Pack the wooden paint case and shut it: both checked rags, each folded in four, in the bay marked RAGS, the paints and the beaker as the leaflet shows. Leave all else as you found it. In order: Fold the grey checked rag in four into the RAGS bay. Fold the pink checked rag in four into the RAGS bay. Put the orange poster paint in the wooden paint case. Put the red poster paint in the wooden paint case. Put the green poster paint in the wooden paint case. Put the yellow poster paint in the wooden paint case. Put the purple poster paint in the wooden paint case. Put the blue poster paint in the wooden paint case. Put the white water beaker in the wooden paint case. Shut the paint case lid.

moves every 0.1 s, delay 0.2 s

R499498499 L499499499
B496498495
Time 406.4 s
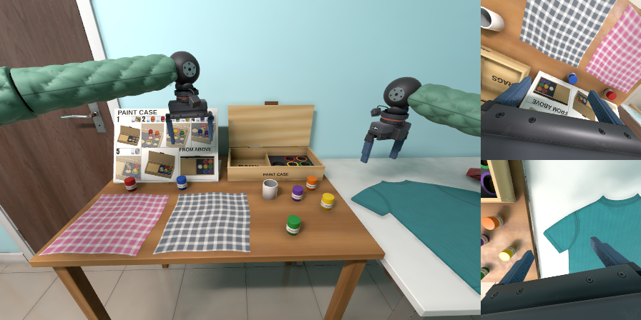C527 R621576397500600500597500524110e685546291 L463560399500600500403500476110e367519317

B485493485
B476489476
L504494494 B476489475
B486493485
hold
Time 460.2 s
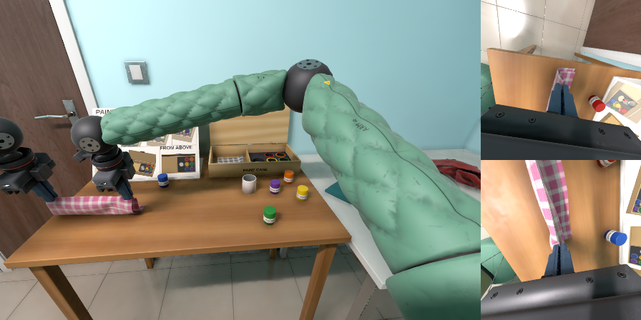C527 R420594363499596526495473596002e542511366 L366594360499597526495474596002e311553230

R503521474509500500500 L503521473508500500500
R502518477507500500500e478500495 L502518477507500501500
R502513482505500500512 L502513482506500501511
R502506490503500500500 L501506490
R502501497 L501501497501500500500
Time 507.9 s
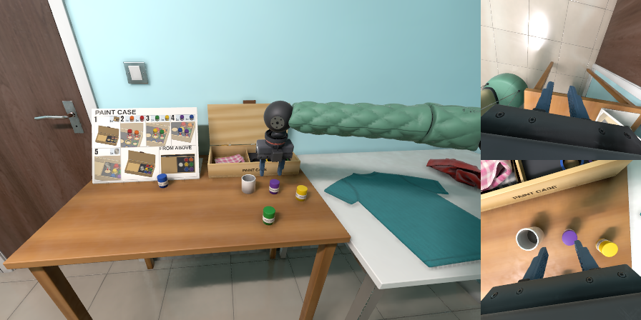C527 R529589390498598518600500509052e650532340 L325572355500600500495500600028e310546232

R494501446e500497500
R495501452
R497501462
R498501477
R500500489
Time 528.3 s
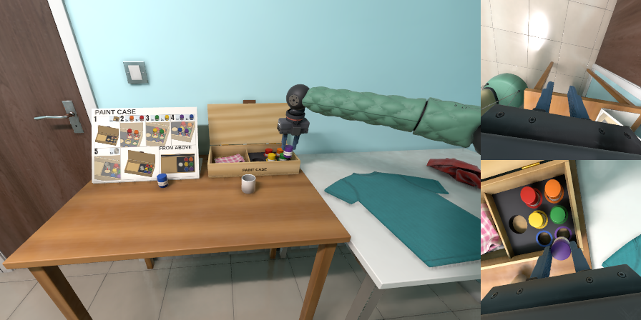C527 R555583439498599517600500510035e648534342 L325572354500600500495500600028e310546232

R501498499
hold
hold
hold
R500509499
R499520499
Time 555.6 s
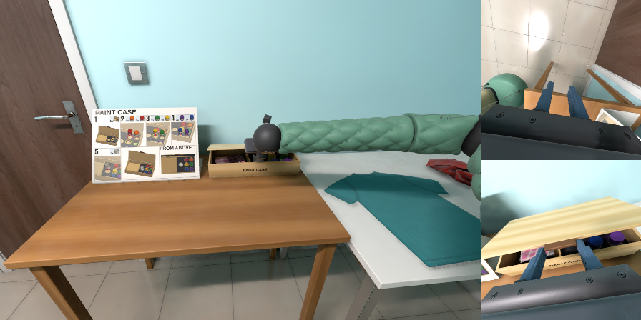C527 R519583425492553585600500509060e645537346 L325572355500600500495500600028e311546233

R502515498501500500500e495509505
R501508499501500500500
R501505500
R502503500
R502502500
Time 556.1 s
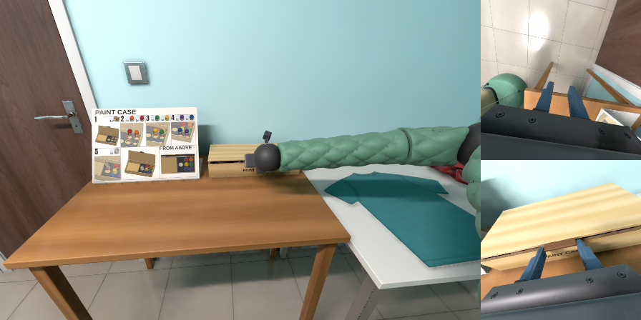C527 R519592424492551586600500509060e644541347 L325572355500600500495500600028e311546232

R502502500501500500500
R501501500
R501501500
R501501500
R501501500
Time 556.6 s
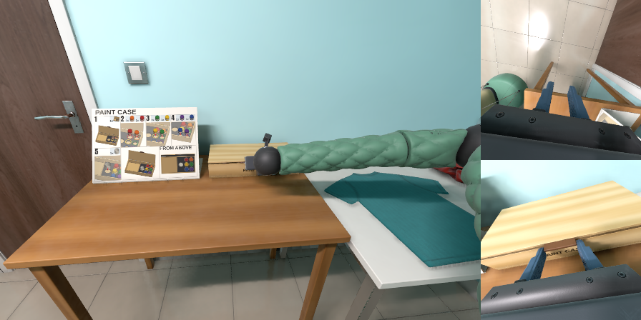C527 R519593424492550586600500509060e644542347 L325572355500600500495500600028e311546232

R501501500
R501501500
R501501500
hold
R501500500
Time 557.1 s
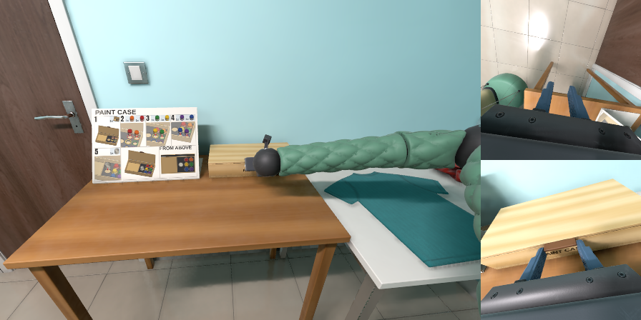C527 R519595424492550586600500509060e644543347 L325572355500600500495500600028e311546232

hold
hold
R501499500500500500516
hold
hold
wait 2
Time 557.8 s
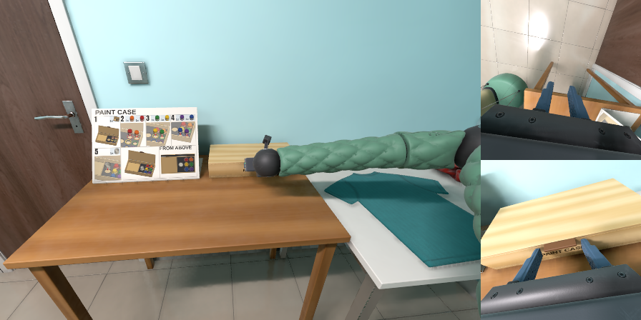C527 R519595424492550586600500509076e644543347 L325572355500600500495500600028e311546232

hold
R502496494
R503491485
R503485478e503495497
R503481473499500500500e503491496
R504478469496500500500e505488494
R504475467493500500500e505486493
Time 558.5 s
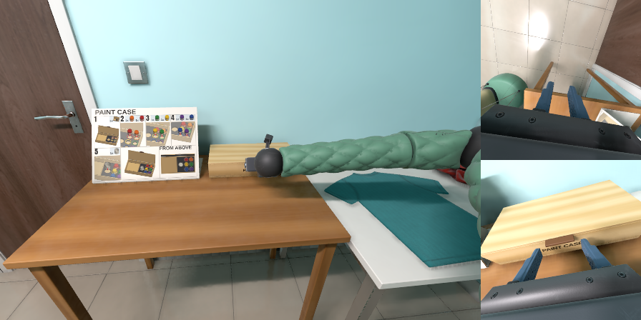C527 R520590417492550586600500509076e647541345 L325572355500600500495500600028e310546232

R504471465491500499500e505484493
R504471465490500499500e504483493
R504474470491500499500e501485495
R503481477493500500500e499489497
R502488486496500500500
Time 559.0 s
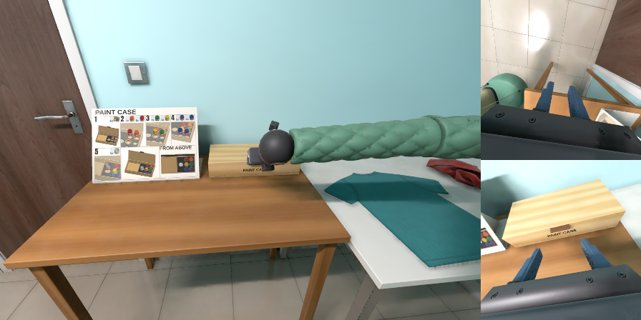C527 R522576399493562578600500509076e651532340 L325572355500600500495500600028e311546232

R502495495
hold
hold
hold
hold
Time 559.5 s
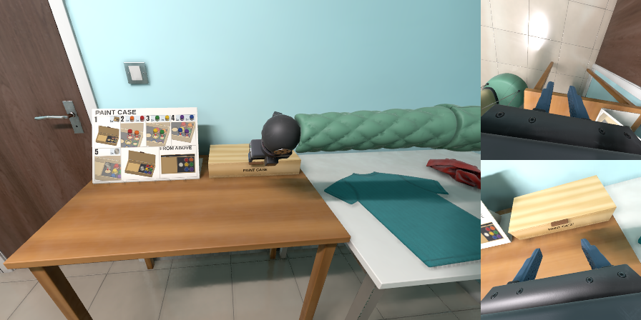C527 R522573394493566575600500509076e651530339 L325572355500600500495500600028e311546232

hold
hold
hold
hold
hold
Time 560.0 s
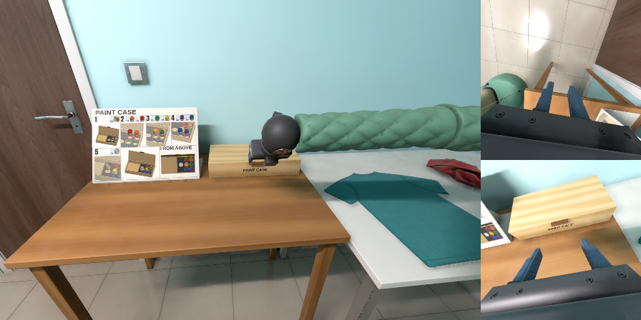C527 R522573394493566575600500509076e651530339 L325572355500600500495500600028e311546232

hold
hold
hold
hold
hold
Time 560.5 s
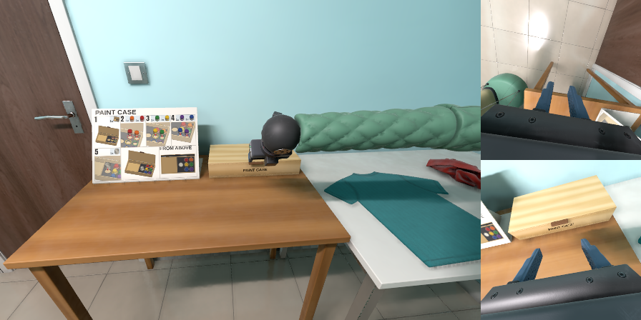C527 R522573394493566575600500509076e651530339 L325572355500600500495500600028e311546232

done
